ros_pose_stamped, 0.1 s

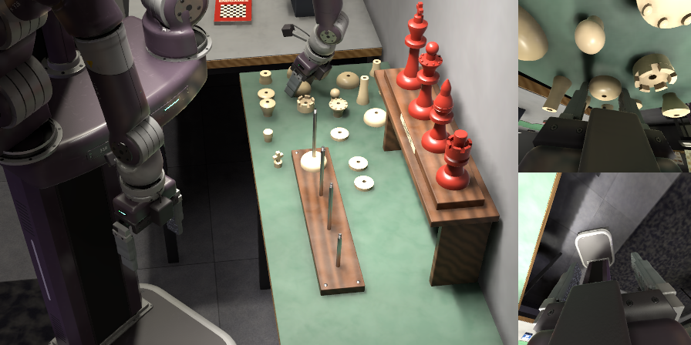R 315 -151 202, 0 0 -100, 0 -100 0, 94. L 75 566 19, -42 2 -91, -4 -100 0, 57. Base. Camera 1049 -726 1163, -49 57 -66, 77 64 -2
right_pose: {position: {x: 0.3149, y: -0.1511, z: 0.2020}, orientation: {x: 1.000, y: 0.000, z: -0.001, w: 0.001}}
right_gripper: {position: 0.0940}
left_pose: {position: {x: 0.0745, y: 0.5659, z: 0.0193}, orientation: {x: -0.976, y: 0.019, z: 0.215, w: 0.006}}
left_gripper: {position: 0.0569}
base: {forward: 0.0000, left: 0.0000, turn_left: 0.000}

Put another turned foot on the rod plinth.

right_pose: {position: {x: 0.3150, y: -0.1509, z: 0.2020}, orientation: {x: 1.000, y: 0.000, z: -0.001, w: 0.000}}
left_pose: {position: {x: 0.0752, y: 0.5645, z: 0.0367}, orientation: {x: -0.976, y: 0.019, z: 0.215, w: 0.006}}
left_gripper: {position: 0.0509}
base: {forward: 0.0001, left: 0.0000, turn_left: 0.000}
